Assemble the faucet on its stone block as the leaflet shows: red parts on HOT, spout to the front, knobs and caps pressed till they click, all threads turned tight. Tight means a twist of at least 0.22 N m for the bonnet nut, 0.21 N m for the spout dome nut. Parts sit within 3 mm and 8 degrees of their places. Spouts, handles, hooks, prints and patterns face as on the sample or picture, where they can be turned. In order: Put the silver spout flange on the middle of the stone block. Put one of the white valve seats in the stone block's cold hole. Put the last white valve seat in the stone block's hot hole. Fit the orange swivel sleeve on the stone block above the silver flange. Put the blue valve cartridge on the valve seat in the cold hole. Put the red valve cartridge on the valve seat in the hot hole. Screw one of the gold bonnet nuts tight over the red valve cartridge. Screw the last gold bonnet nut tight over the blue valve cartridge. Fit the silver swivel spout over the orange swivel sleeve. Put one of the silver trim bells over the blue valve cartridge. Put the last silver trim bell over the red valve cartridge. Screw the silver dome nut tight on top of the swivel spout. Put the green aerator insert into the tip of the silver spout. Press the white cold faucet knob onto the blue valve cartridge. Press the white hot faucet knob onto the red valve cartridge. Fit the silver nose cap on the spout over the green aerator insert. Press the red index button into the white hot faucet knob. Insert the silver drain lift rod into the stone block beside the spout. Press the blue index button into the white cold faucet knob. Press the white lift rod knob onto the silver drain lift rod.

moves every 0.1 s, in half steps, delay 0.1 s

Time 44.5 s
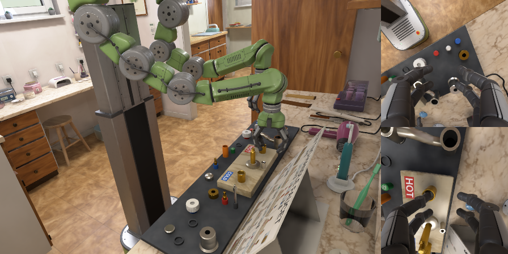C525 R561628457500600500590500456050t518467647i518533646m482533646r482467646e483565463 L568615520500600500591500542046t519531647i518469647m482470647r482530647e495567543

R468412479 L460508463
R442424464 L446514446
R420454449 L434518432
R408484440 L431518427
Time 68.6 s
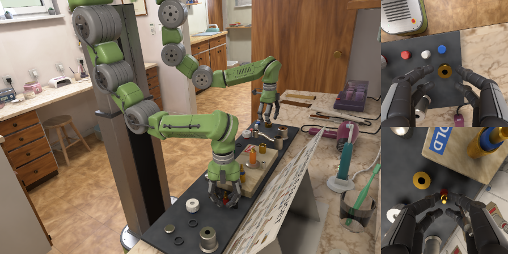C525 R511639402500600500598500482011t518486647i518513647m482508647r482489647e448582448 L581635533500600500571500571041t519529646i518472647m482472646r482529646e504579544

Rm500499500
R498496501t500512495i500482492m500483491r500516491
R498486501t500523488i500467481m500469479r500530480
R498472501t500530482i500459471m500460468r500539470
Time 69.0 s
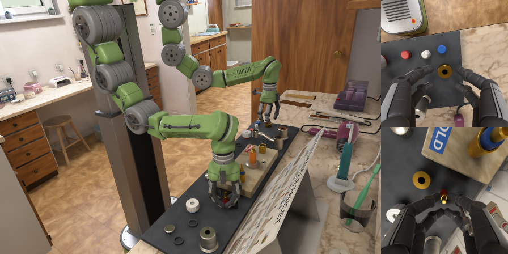C525 R511639402500600500598500482009t518487646i518512646m482505647r482493647e448582448 L581635533500600500571500571041t519529646i518472647m482472646r482529646e504579544

R498446501i500460472
R498424501
R505408509
R515404522500498500500
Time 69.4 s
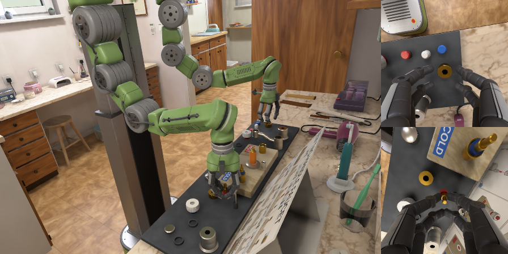C525 R511629402500600500598500482006t518489645i518511646m482504646r482495645e449580447 L581635533500600500571500571041t519529646i518472647m482472646r482529646e504579544

R531418542
R545440562501498502500
R555466577501496502500e531466519 Le502502499
R562482584e533474522
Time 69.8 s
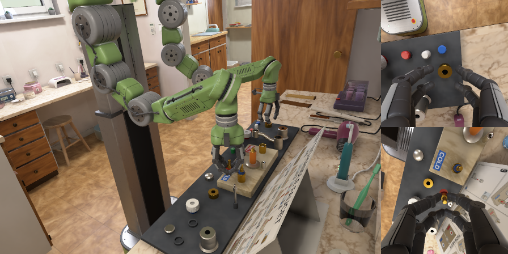C525 R517613410500600500599500484006t518489645i518511646m482504646r482495645e454574448 L581635533500600500571500571041t519529646i518472647m482472646r482529646e504579544

R563492586500496500500e536486523
R562494584502496499500e540494521
R562494584502496499500e541490523
R560494585502496499500
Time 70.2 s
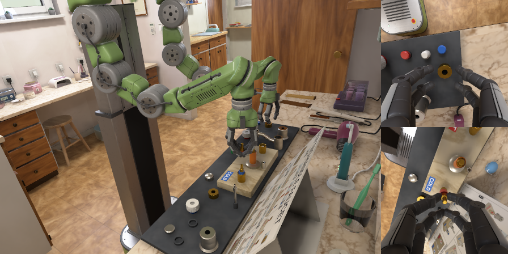C525 R530610428499600500599501487006t518489645i518511646m482504646r482495645e461571453 L581636533500600500571500571041t519529646i518472647m482472646r482529646e504580544

R559492584
R561492583501496497500
R561498583
R558508582501496497500
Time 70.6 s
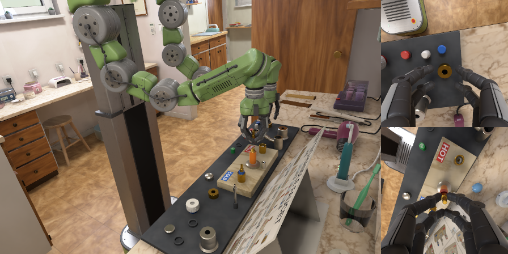C525 R543609445499600500599501489006t518489645i518511646m482504646r482495645e471568458 L581635533500600500571500571041t519529646i518472647m482472646r482529646e504580544

R548532567
R534552547
R516552523
R503538505
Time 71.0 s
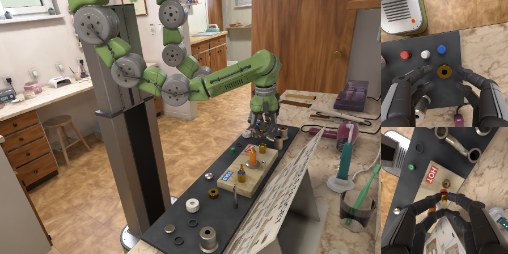C525 R554616460499600500600501491006t518489645i518511646m482504646r482495645e478566464 L581636533500600500571500571041t519529646i518472647m482472646r482529646e504580544

R497520499
R496506498
hold
R497500499500498500500
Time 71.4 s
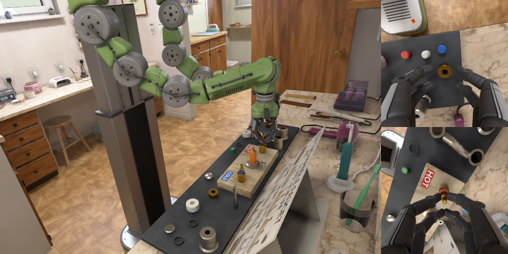C525 R555621461500600500600500491006t518489645i518511646m482504646r482495645e478568464 L581635533500600500571500571041t519529646i518472647m482472646r482529646e504580544

hold
R497498499
hold
hold
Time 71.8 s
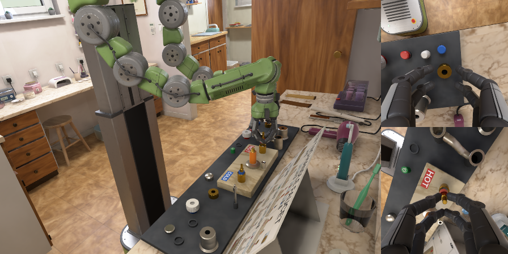C525 R555621461500600500600500492006t518489645i518511646m482504646r482495645e478568464 L581636533500600500571500571041t519529646i518472647m482472646r482529646e504580544

hold
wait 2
R497504499
R497512499
R497514499
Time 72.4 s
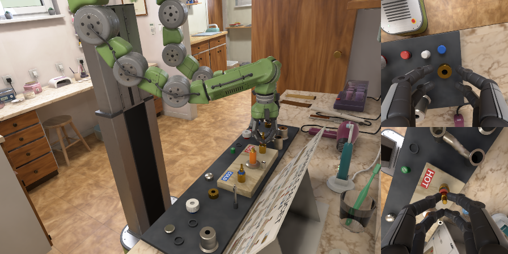C525 R555622461500600500600500492006t518489645i518511646m482504646r482495645e478568464 L581636533500600500571500571041t519529646i518472647m482472646r482529646e504580544

R497512499
R497510499
R497510499
R497508499
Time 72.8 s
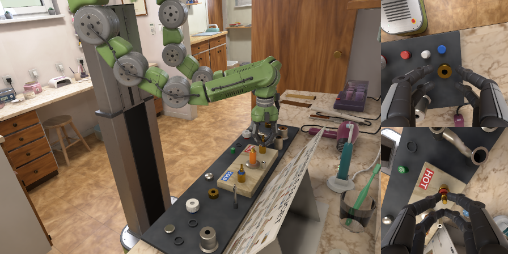C525 R555625461500600500600500492006t518489645i518511646m482504646r482495645e478568464 L581635533500600500571500571041t519529646i518472647m482472646r482529646e504580544

R496510500t500527484i500459471
R496514500
R495520499
R495520499
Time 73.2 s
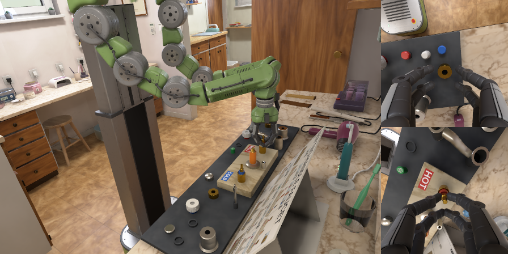C525 R556626461501600500600499492006t518489645i518511646m482504646r482495645e478569464 L581635533500600500571500571041t519529646i518472647m482472646r482529646e504580544

R493522500
R492524498
R492526498
Rt500528484i500460473
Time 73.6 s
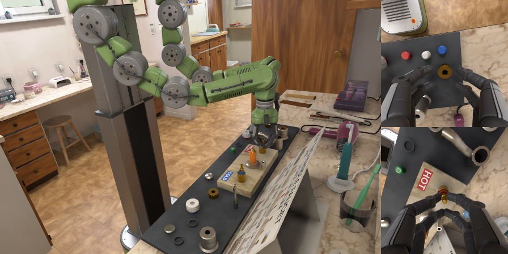C525 R556627461501600501600499492006t518489645i518511646m482504646r482495645e478569464 L580635533500600500571500571041t519529646i518472647m482472646r482529646e504580544

hold
hold
hold
hold
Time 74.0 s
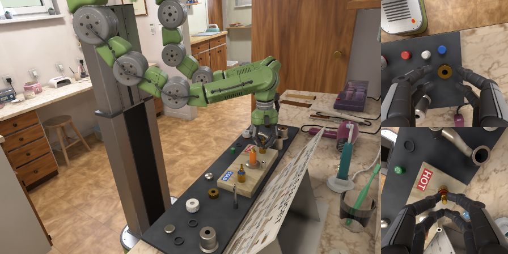C525 R556627461501600501600499492006t518489645i518511646m482504646r482495645e478569464 L580635533500600500571500571041t519529646i518472647m482472646r482529646e505580544

hold
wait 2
R493506500t500515493i500477489m500478487r500521488 L498508501t500495500i500505500m500504500r500496500
R493494500t500501500i500499500m500499500r500501500 L498516501
R493492500t500499500i500501500m500501500r500499500 L497524502t500495500i500505500r500496500
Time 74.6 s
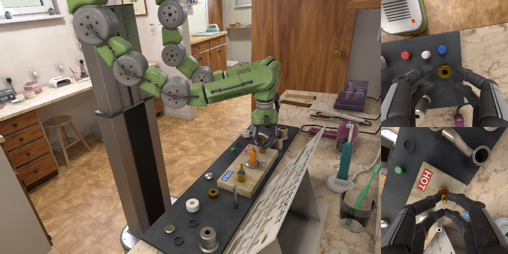C525 R555627461501600501600499492006t518489645i518511646m482504646r482494645e478569464 L580636533500600500571500571040t519528646i518472647m482472646r482528646e504580544

Rt500498500m500501500r500499500 L495526503t500495500i500505500m500504500r500496500
Rt500498499i500500499m500501499r500499499 L492524502t500495500i500505500m500504500r500496500
R496494500t500498499i500501499m500502499r500498499 L496516500t500495500i500505500r500496500
Rt500492500i500506499m500512500r500489500 L497510499t500495500i500505500m500504500r500496500
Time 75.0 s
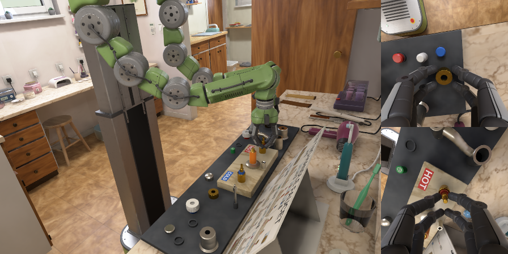C525 R555626461500600500600500492012t518487645i518515647m482506646r482492646e478569464 L580642534500600500571500571026t519521646i518479647m482478646r482523646e504581545

Rt500493501i500507499m500513500r500489501 Lt500495500i500505500m500504500r500496500
Rt500496501m500511501r500490501 Lt500495500i500505500r500496500
Rt500499501i500502501 Lt500495500i500505500m500504500r500496500
Lt500495500i500505500m500504500r500496500
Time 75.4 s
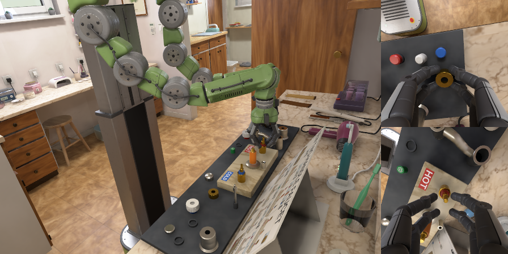C525 R555626461500600500600500492026t518479646i518521646m482518646r482482646e478569464 L580643534500600500571500571014t519514646i518484647m482482646r482518646e504582545

Rm500502500 Lt500501500i500499500r500496500
Ri500499500 Lt500497499i500505498m500503499r500496499
Rm500501500 Lt500492497i500512495m500511496r500489496
Lt500489495i500516493m500515494r500486494
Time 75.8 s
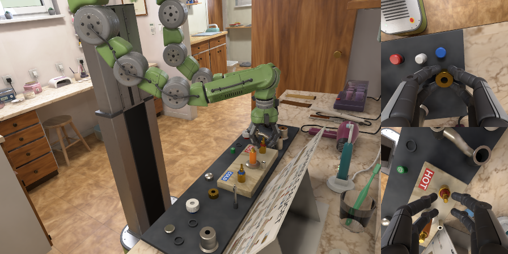C525 R555626461500600500600500492026t518479646i518521647m482521647r482479646e478569464 L580643534500600500571500571011t519513647i518486647m482483647r482516647e504582545

Li500514494r500486494
Lm500513495
hold
hold
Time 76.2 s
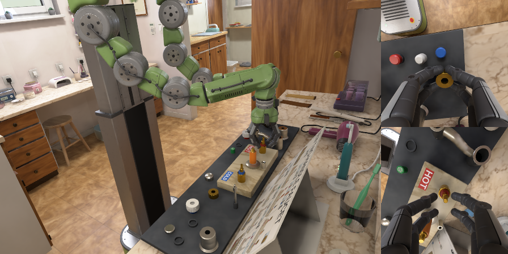C525 R555626461500600500600500492026t518479646i518521647m482521647r482479646e478569464 L580643534500600500571500571001t520508644i518491645m482485646r482515646e504582545

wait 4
R495486499t500494500i500506500m500506500r500494500 L497484499500498500500
R495470499t500492500i500508500m500508500r500492500 L494470494500494500500
R490446494500494500500 L487452473500480500500
R483430487500482500500r500496500 L477444448500460500500
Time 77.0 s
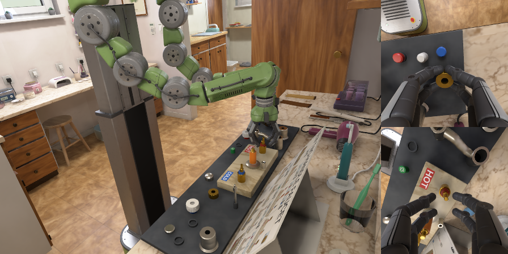C525 R555623460500600500600500492035t518475647i518525647m482525647r482475646e478569464 L580640534500600500569500572001t520508644i518491645m482485646r482515646e503581545

R464438470500460500500e500492496 L471446425500440500500t499493497i500513494m500514494r500484493e494488481
R447458456500438500500 L464458408500428500500t499492496i500515493m500517493r500482492
R436482449500428500500 L461464400500422500500t499490496i500517492m500519492r500480491
R434500448501426502500 L461464400498420501500
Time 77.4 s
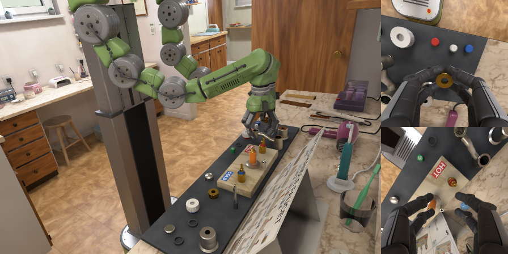C525 R549611455501600500598499518042t518471646i518529647m482529647r482471646e474568462 L575630519500600500537499593000t520507644i518491645m482486646r482515646e501580541

R436506449499424503500 L463464399498420501500m500518492
R436508449498424501500 L461466400498420501500
R436508449498426501500 L462464402498418501500
R437508451499426503500 L462464402498418501500
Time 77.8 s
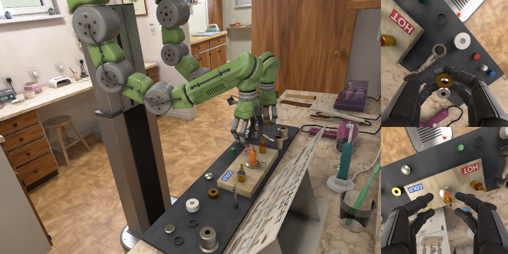C525 R536612445501600500575499566042t518471646i518529647m482529647r482471646e462571459 L567623498500600501480499598000t520506644i518491645m482486646r482515646e502579535

R439508450499426503500 L462464402498420501500
R438508448500426500500 L462464402500420500500
R436508449500426500500 L463466406500424500500
R437508451498424501500 L466472416497432499500
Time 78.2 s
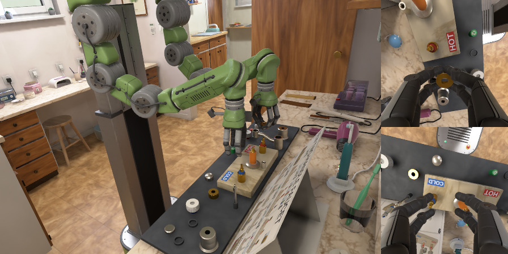C525 R523614434500600500531499595042t518471646i518529647m482529647r482471646e452572457 L560616478500600501429499571000t520506644i518491645m482486646r482515646e504577525

R438510452498424501500 L476492442497452499500
R438514452498426501500 L489512472498474501500
R441532453498428501500 L496514493498490501500
R446550457498432501500
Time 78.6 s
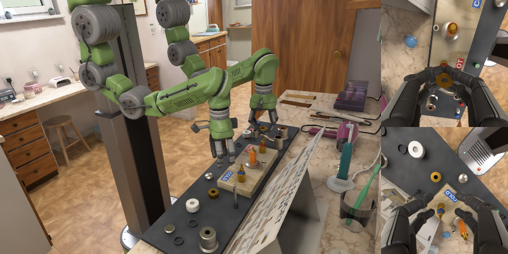C525 R510616423500600500478500598042t518471646i518529647m482529647r482471646e443572457 L555615464500600501409500541000t520506644i518491645m482486646r482515646e506576518

R460570470500452500500
R474580483500472500500
R489566493498488501500
R497542499
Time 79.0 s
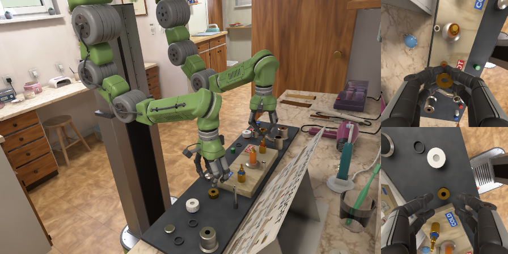C525 R502630416500600501445499583042t518471646i518529647m482529647r482471646e437576457 L555615464500600500408500540000t520506644i518491645m482486646r482515646e506577518

R501518502
R499504503499500498500
hold
hold
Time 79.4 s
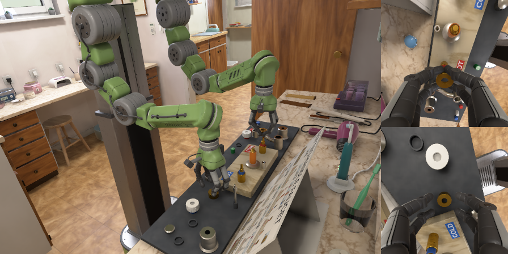C525 R502636416500600500443500582042t518471646i518529647m482529647r482471646e437577458 L555615464500600500408500540000t520506644i518491645m482486646r482515646e506577518

hold
L498498501
R501500502
hold
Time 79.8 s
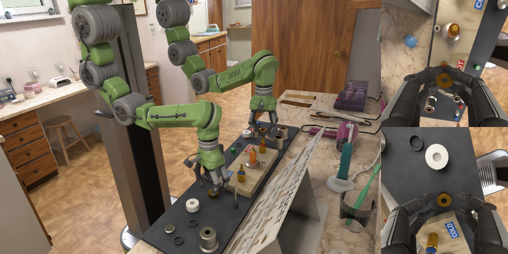C525 R502636416500600500443500582042t518471646i518529647m482529647r482471646e437577458 L555615464500600500408500540000t520506644i518491645m482486646r482515646e506577518

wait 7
R499498503 L499498503
hold
hold
hold
L500502504
L502506508
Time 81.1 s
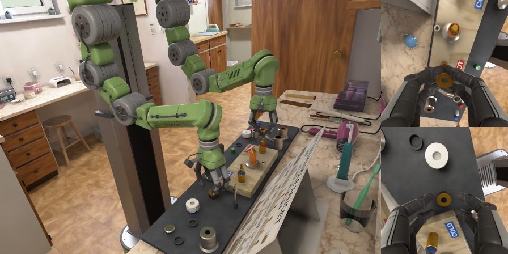C525 R502636416500600500443500582042t518471646i518529647m482529647r482471646e437577458 L555615464500600500408500540000t520506644i518491645m482486646r482515646e506577518

L501512506
L500516504
L499522503
L498528501
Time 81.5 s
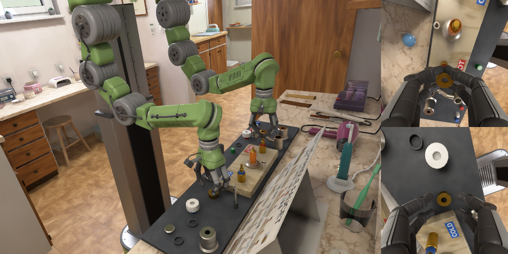C525 R502636416500600500443500582042t518471646i518529647m482529647r482471646e437577458 L556619465500600500408500540000t520506644i518491645m482486646r482515646e505578519

L498530501
L498528501
L498522501
L497518502
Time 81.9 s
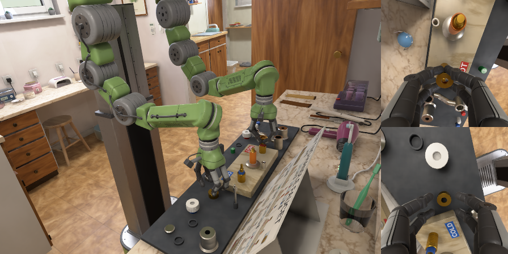C525 R502636416500600500443500582042t518471646i518529647m482529647r482471646e437577458 L556625465500600500408500540000t520506644i518491645m482486646r482515646e505580520

L499512503
L499510503
L499510503
L498512504
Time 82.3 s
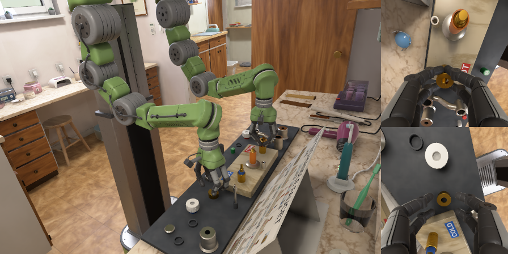C525 R502636416500600500443500582042t518471646i518529647m482529647r482471646e437577458 L556627465500600500408500540000t520506644i518492645m482486645r482515646e504581520

L498512504
hold
hold
hold
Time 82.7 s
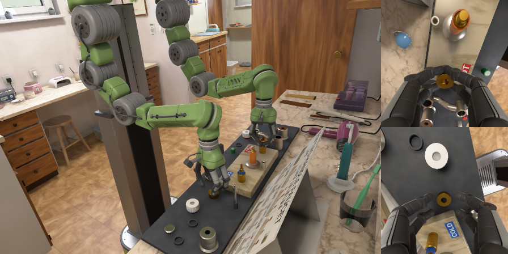C525 R502636416500600500443500582042t518471646i518529647m482529647r482471646e437577458 L556627465500600499408500540000t520505644i518492644m482486645r482515646e504581520

hold
hold
R500506500t500505500i500495500m500495500r500505500
R501516502
R503524501t500505500i500494500m500495500r500505500
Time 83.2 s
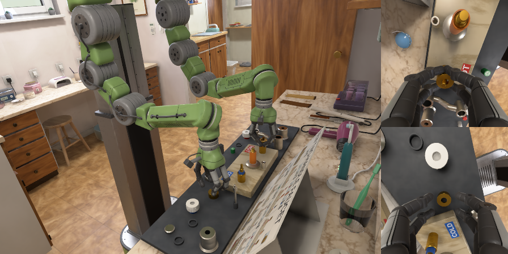C525 R502636416500600500443500582040t518472646i518528647m482528647r482472646e437578458 L556627465500600499408500540000t520505644i518492644m482486645r482515646e504581520

R503528501t500505500i500494500m500495500r500505500
R500524500t500505500i500494500m500495500r500505500
R499520503t500505500i500494500m500495500r500505500
R499510503t500505500i500494500m500495500r500505500
